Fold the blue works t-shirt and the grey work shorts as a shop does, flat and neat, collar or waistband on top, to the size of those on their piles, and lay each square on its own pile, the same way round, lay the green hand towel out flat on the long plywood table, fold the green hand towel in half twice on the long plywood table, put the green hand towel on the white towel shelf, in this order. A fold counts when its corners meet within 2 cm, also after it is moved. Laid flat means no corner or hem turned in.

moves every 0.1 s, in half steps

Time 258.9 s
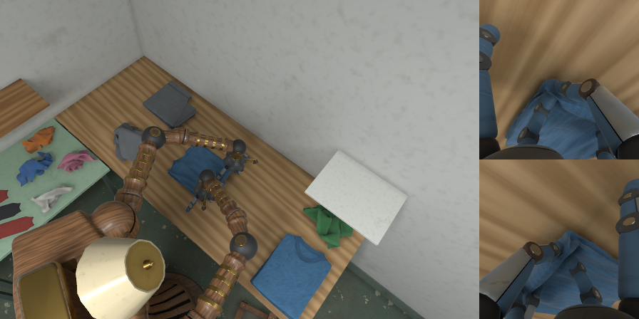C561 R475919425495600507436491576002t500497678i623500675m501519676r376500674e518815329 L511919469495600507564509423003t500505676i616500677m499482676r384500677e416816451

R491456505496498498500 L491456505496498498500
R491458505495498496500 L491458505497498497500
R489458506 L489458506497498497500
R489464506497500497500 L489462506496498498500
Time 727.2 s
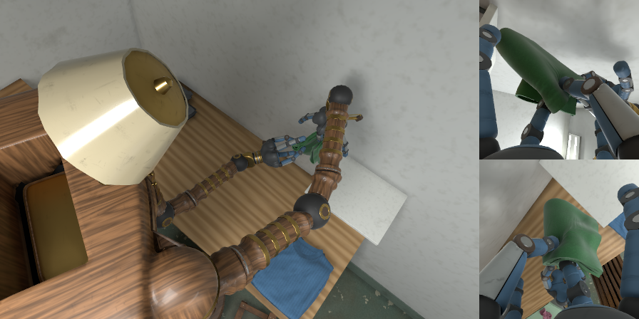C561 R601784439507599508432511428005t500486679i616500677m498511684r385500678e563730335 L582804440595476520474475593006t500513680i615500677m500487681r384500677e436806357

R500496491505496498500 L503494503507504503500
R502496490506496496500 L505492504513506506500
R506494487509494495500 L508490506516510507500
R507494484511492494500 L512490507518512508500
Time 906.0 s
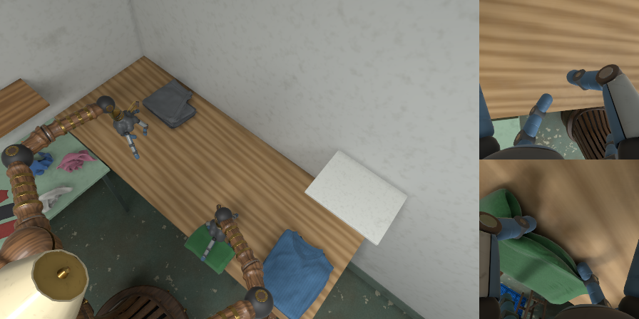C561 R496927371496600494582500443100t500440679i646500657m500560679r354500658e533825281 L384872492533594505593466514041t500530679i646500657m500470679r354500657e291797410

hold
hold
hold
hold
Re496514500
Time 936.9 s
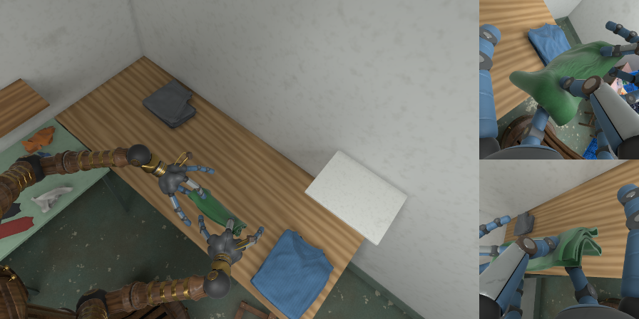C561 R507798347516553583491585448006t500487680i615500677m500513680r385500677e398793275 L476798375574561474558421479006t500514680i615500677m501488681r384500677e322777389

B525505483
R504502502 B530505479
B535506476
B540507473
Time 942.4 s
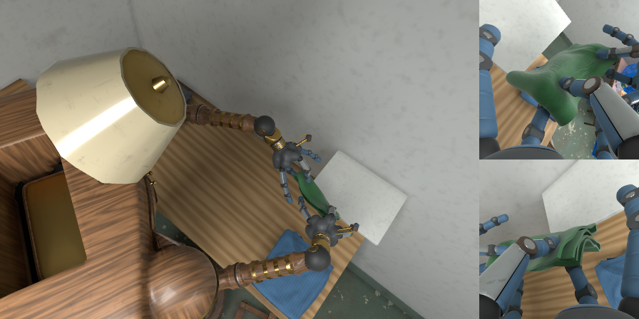C561 R600800360538555574474583451007t500487681i615500677m501514681r386500677e481807291 L580797396564561454550421465006t500514680i615500677m500488681r384500677e438776459

R499512488m499484492e537510381 L504498495
R511490496503498499500m499485492e559500382 L503496497503498499500
R521470507503498497500t500512494m499483491e582488383 L504496500
R534468513503496497500t500514492m499481489e596478396 L516498503500496500500
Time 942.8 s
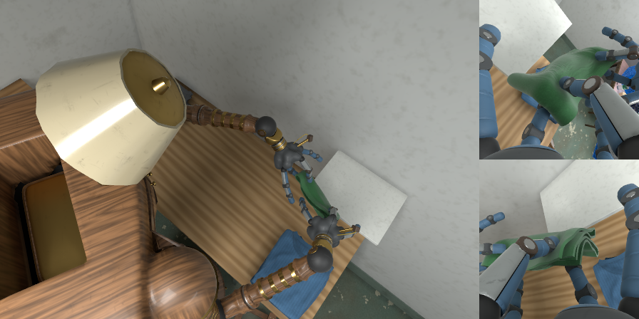C561 R602798360537555574475583451007t500487681i615500677m501514681r384500677e493807267 L582796396565562455550421464006t500514680i615500677m500488681r384500677e439775459

R545482517503494497500t500515492m499479488e601470415 L529498508500494500500
R549494517501492498500t500517490m499477486 L537498510500494500500
R548496515501492498500t500518490m499475485 L537496510500492500500
R546496514503494499500t500519489m499474484 L535496509500492500500
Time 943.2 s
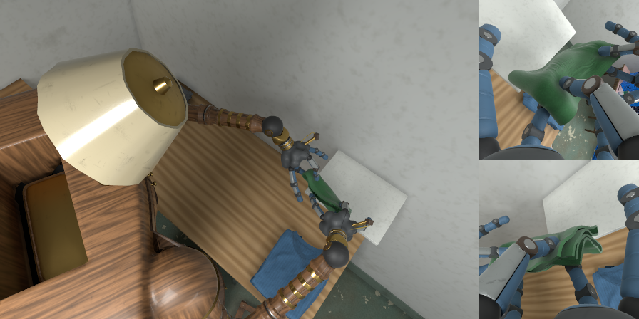C561 R613796365534555576478584450006t500487681i615500677m501513681r384500677e514800253 L590796398566562458552422467006t500514680i615500677m500488681r384500677e446774459

R544498515503494499500 L535496511501492498500
R544498515501494498500 L533496510501492498500
R544498515500494500500 L535498511501492498500
R545502517500494500500 L536500512501492498500
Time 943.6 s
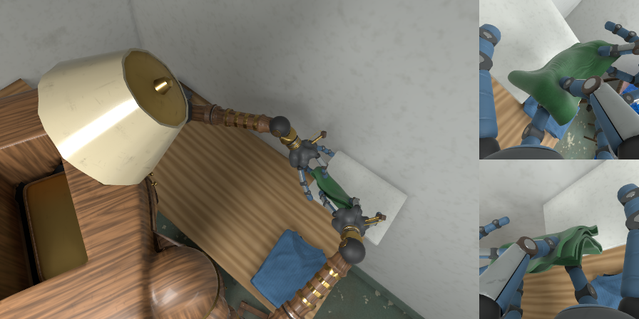C561 R623796369530555578480584449006t500487681i615500677m500513681r384500677e528793249 L598796401569562462554421470006t500514680i615500677m500488681r384500677e452773458

R547504516501494498500 L536502512500494500500
R546504516500494500500 L536502512500494500500
R546504516500494500500 L535502511501494498500
R543504517501494498500 L535502511502494496500
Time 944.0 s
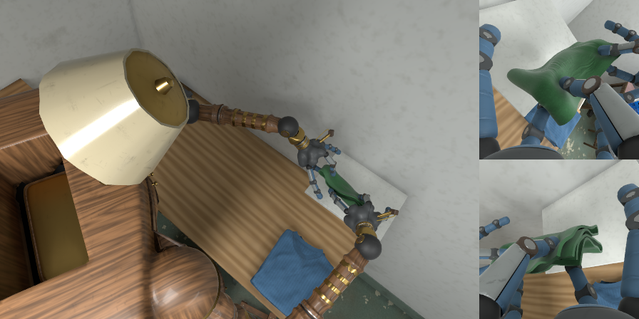C561 R634797374525555580482583448006t500487681i615500677m500513681r384500677e541785250 L608797404570562465555422472006t500514680i615500677m500488681r384500677e459771457

R543504517501496498500 L534504513503494497500
R543506517500496500500 L535506511503494499500
R542508518500496500500 L536506513503494499500
R544508519498496499500 L536508513503494499500
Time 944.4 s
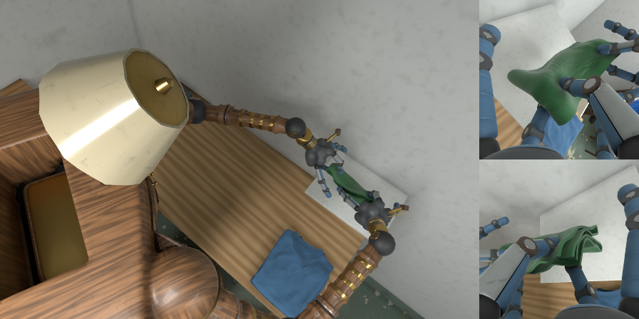C561 R645799378522555581484583447006t500487681i615500677m500513681r384500677e551778254 L616799407572562469556422473006t500514680i615500677m500488681r384500677e465769456

R544508519499496497500 L535508511502494496500
R542508518501496498500 L534508513502494496500
R542510518500496500500 L534508513503496499500
R542508518498496499500 L534510513503496499500
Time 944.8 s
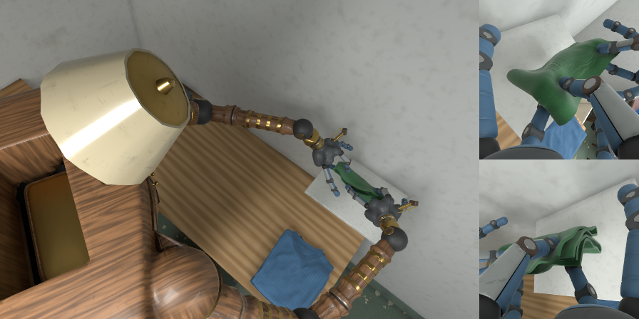C561 R655802383519555581487583446006t500488681i615500677m500513681r384500677e560771260 L625801410573562472556422474006t500514680i615500677m500488681r384500677e471767454

R541510520498496499500 L536510513503494497500
R541510520500496500500 L536510513503494497500
R541510520501496498500 L534510513503494499500
R536508518499496497500 L528508510
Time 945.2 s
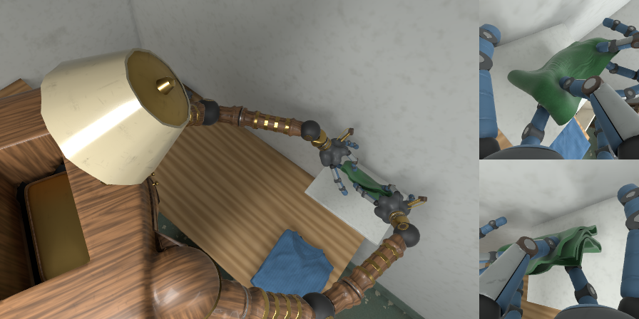C561 R665804388515556582489583446006t500488681i615500677m500513681r384500677e567762271 L634804413575562476557422475006t500514680i615500677m501488681r384500677e478765451

R527506514 L523506508501496498500
R518502510500500500500 L515502506
R508500506500500500500t500516491m500478487 L505500502503498499500
Rt500511494i499500500m500484491r501500500 L501498503
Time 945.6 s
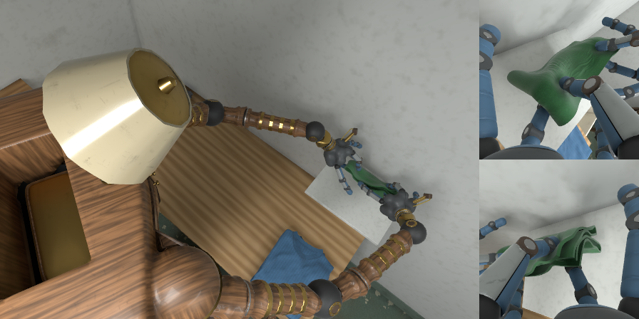C561 R671806391514556582490583445006t500487681i615500677m500513681r384500677e571757278 L639806415576562478557422475006t500514680i615500677m501488681r384500677e481763450

R496496498m500485492
Rt500511494
Ri501500500m500485492r499500500
hold
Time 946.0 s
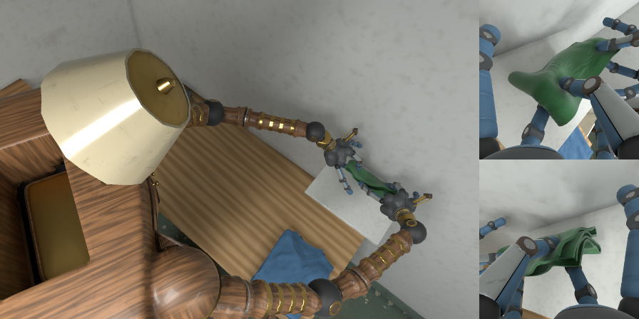C561 R671806391514556582490583445007t500487681i615500677m500513681r385500677e571756278 L639806415576562479557422475006t500514680i615500677m501488681r384500677e482763450

L496498500
hold
R492496499 L491498500
R492496499
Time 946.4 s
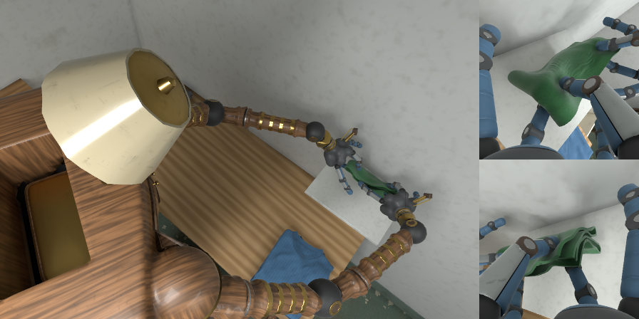C561 R671806391514556582490583445007t500487681i615500677m500513681r384500677e571757278 L638806415576562479557422475006t500514680i615500677m501488681r384500677e481764450

R494496499
hold
hold
hold
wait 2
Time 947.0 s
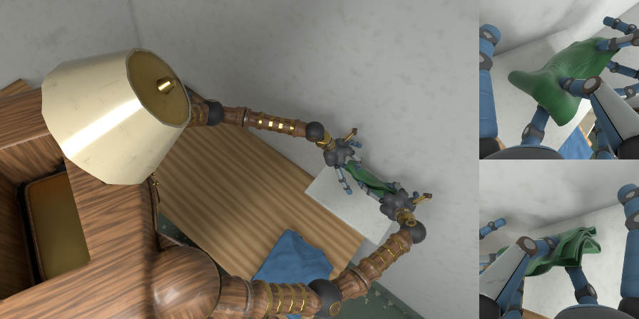C561 R671806391514556582490583445007t500487681i615500677m500513681r384500677e571757278 L638806415576562479557422475006t500514680i615500677m501488681r384500677e481764450

R495500498 L496500498
R495504496 L495502498
R493508495 L493508497498500499500
R491512492 L491514496
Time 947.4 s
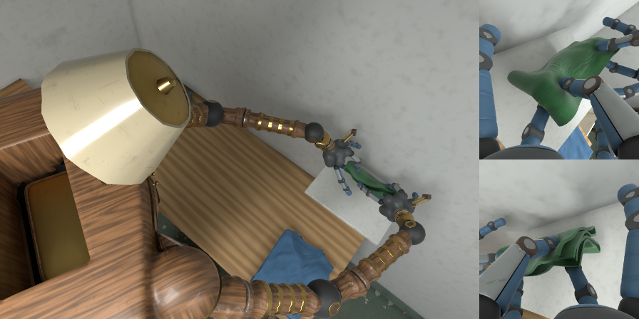C561 R670808390514556582490583445007t500487681i615500677m500513681r384500677e571757278 L638808415576562478557422475006t500514680i615500677m501488681r384500677e481764449

R488518488500502500500 L489520495
R486520487 L486520492497502501500
R483518484498504499500 L483520488
R479514482 L481516487
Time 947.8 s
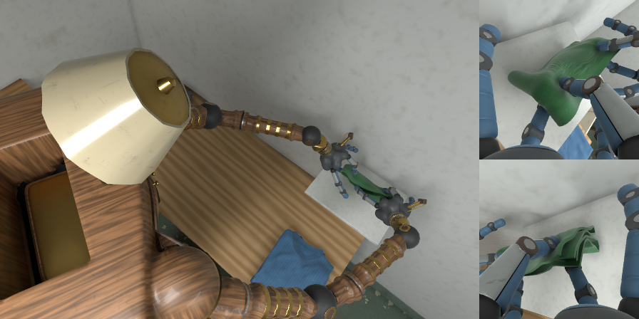C561 R668813387516557581489582445007t500487681i615500677m500514681r384500677e568761275 L635813413575562477557421476006t500514680i615500677m501488681r384500677e479767448

R476514481498502499500 L479516484500502500500
R476512481498502499500t500512493m500483490 L478514481
R477516479t500512494m500484491 L478516481497502501500
R478516480499502502500t500511494m500485492 L480516485
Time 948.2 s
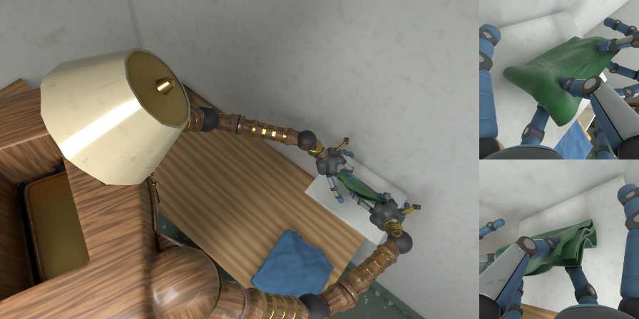C561 R664816383517557580488582444007t500487681i615500677m500514681r384500677e564766269 L632816409575562475557421476006t500514680i615500677m501488681r384500677e476770447

R479516482 L481516487
R479518482498502499500 L480518485
R479518484498502499500 L480520485500502500500
R479518484t500512493m500483490 L480520487
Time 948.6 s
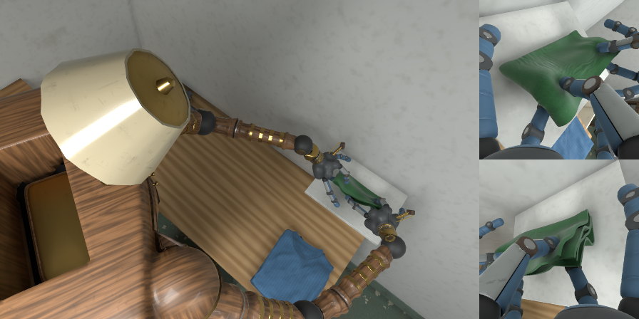C561 R660821379518558579487581443007t500487681i615500677m500514681r384500677e560771265 L628821406574562475557421475006t500514680i615500677m501488681r384500677e473774445

R481516483500502500500t500511494m500485492 L480520487
R480520485 L482520486497500501500
R481520483497502501500 L483518488
R480520485 L483520488
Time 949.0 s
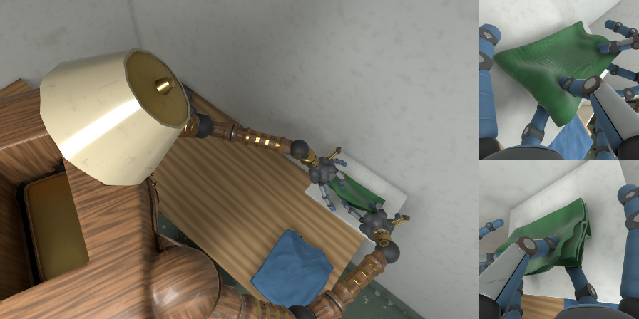C561 R656826375519559578486581443007t500487681i615500677m500514681r384500677e556775262 L625826402574562474557421476006t500514680i615500677m501488681r384500677e470777443

R482520486t500512494m500484491 L481522487497500501500
R482520486497502501500t500511494m500485492 L481520487
R485516489 L485518489497500501500
R486514492t500512494m500484491 L487514490
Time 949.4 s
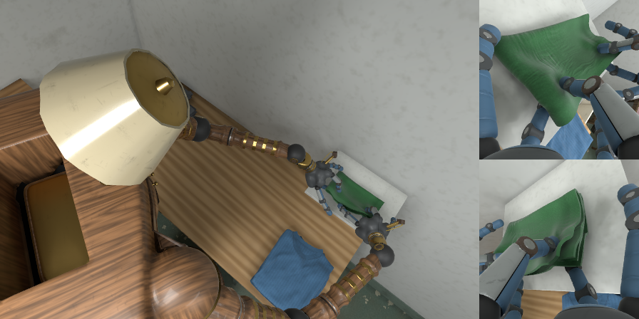C561 R653830373520560578485580442007t500487681i615500677m500514681r384500677e553778260 L622831400574562473558421478006t500514680i615500677m501488681r384500677e468780441

R490510493t500511494m500485492 L491508496
L492504499
R496500498
hold
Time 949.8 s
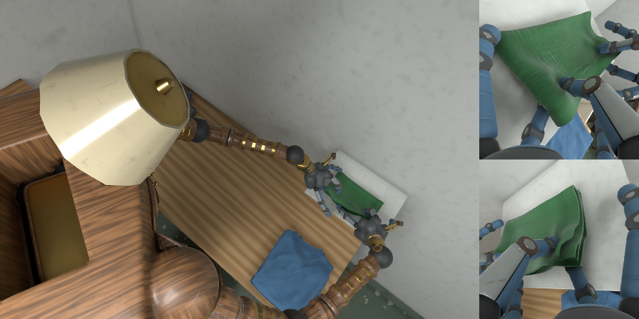C561 R653832372519560578485580442007t500487681i615500677m500514681r384500677e552779259 L622832399574562473558421478006t500514680i615500677m501488681r384500677e467781441

L497498501
hold
hold
R497494501499502502500t500510494
R498492504502506505500t500500497i508500496m500496495r492500496
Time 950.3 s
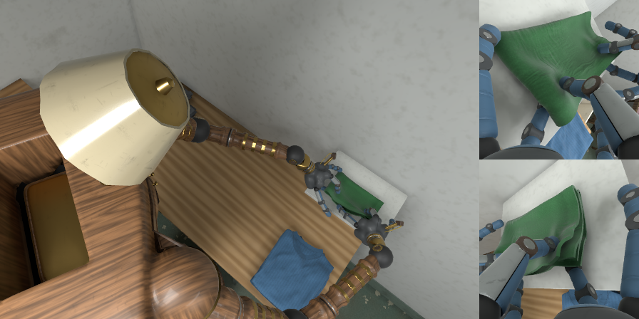C561 R653831372520560577483580442007t500487681i616500677m500514681r384500677e552778259 L622832399574562473558421478006t500514680i615500677m501488681r384500677e467781441

R500492504501508507500t500482499i517500491m500516498r480500488
R501494503501506507500t500475499i528500482m500531499r479500487
R501494503501506507500t500474499i523500484m500531499r484500489
R498494504501508507500t500484499m500520500r487500491
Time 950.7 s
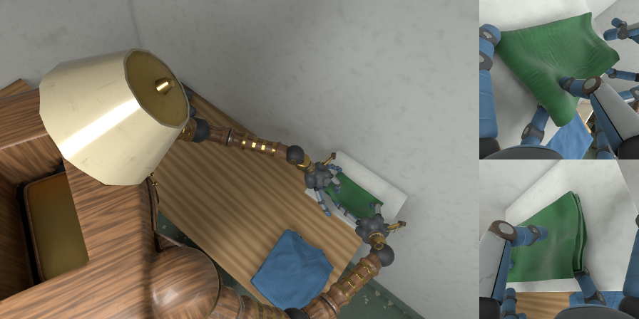C561 R654830373520560577475579444053t500459679i644500660m500532676r362500664e553778260 L622832399574562473558421478006t500514680i615500677m501488681r384500677e467781441

R497498503501508507500m500518502r491500493
R497500503503506508500m499518503r494500495
R497502503m499518503
R497502503501502503500m498517503
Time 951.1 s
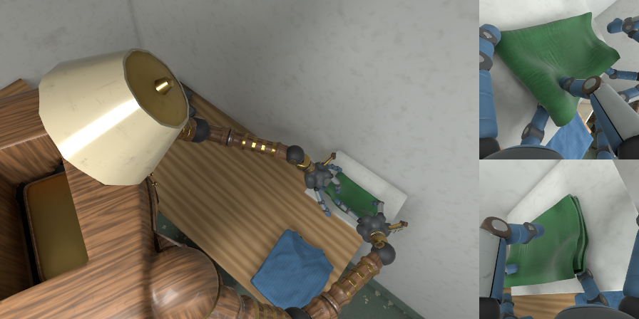C561 R655829374521561577470579446065t500455679i646500658m501540677r354500658e553777260 L622832399574562473558421478006t500514680i615500677m501488681r384500677e467781441

R497502503m498517503
R496502505502502501500m499517503
R494502504m499517503
R494502504m499515503
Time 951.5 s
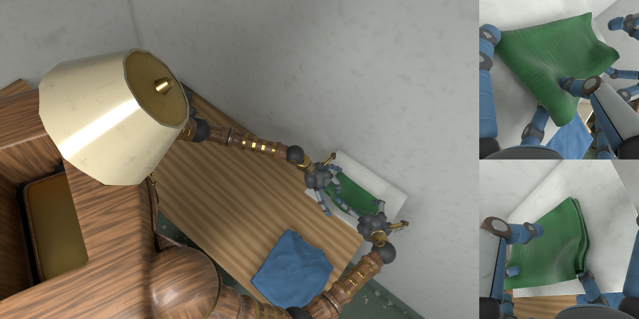C561 R656828374521561577469579446070t500455679i646500658m500545678r354500657e554777261 L622832399574562473558421478006t500514680i615500677m501488681r384500677e467781441

R496502505502500501500m499514503
R496502505501502503500m499513503
R496500505
R496500505m499510502
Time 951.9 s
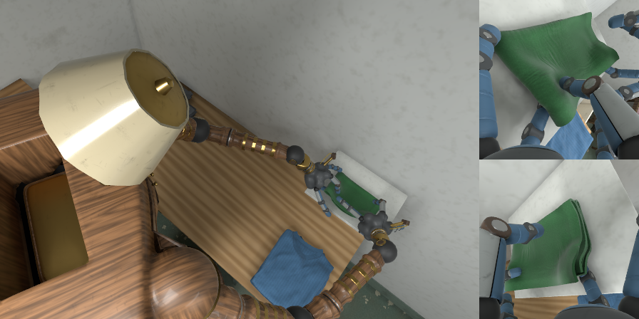C561 R656827375521561576468578446075t500455679i646500658m500550680r354500657e555776261 L622832399574562473558421478006t500514680i615500677m501488681r384500677e467781441

R496500505504502502500m498507501
R496500505m499505501
R495500507m499503501
R496498505m499501500
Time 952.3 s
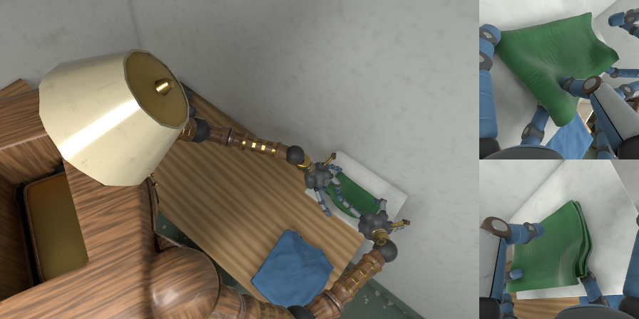C561 R656827375521561576466578447077t500455679i646500658m500552681r354500657e555776262 L622832399574562473558421478006t500514680i615500677m501488681r384500677e467781441

R496496505502502501500m499500500
R496496505m499498500
R497496503m500495499
Rm501494498
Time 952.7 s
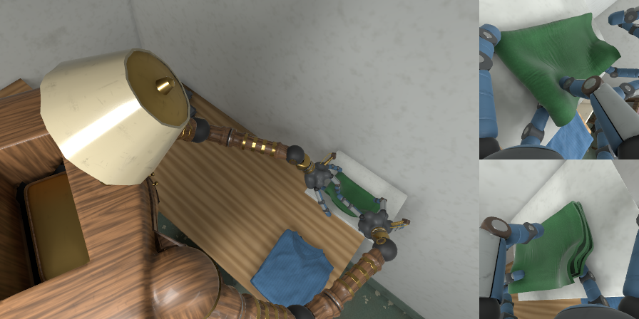C561 R657827376521561577466578448075t500455679i646500658m499549680r354500657e555776262 L622832399574562473558421478006t500514680i615500677m501488681r384500677e467781441

Rm501495498
Rm501497499
Rm500498500
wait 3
R496498498
R495498496
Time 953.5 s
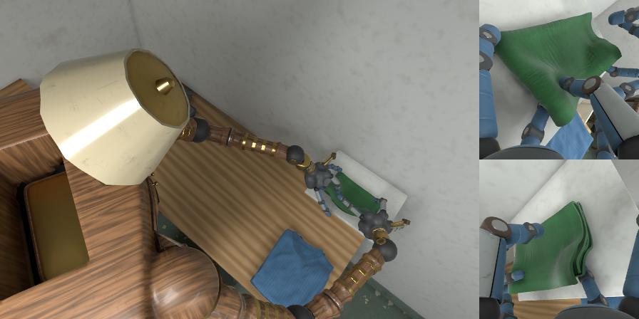C561 R657827376522560577466578448070t500455679i646500658m500545679r354500657e555776262 L622832399574562473558421478006t500514680i615500677m501488681r384500677e467781441

R493498490
R492496488
R492496483
R491498481
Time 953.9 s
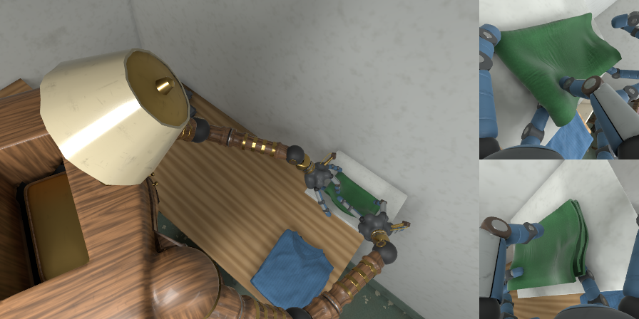C561 R656826373522560577466578448070t500455679i646500658m500545679r354500657e554777260 L622832399574562473558421478006t500514680i615500677m501488681r384500677e467781441

R492500479e494506499
R492498479
R489498480
R489498480
